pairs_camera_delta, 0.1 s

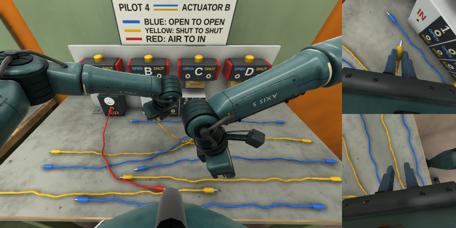R 156 148 380, 50 67 55, -8 67 -74, 23. L -71 10 562, -33 37 87, 79 -39 47, 13. Base. Head 0 42. Camera 491, 0 -74 -67

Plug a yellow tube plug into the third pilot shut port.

R: position x=+1 y=+6 z=-4 rotation rx=+0.0 ry=+0.6 rz=+0.6 | L: position x=+55 y=-2 z=+4 rotation rx=-0.3 ry=+13.3 rz=+11.6 grip=-12 | base forward=+0 left=+0 turn_left=+0.0 | head pan=+0.1 tilt=+0.0
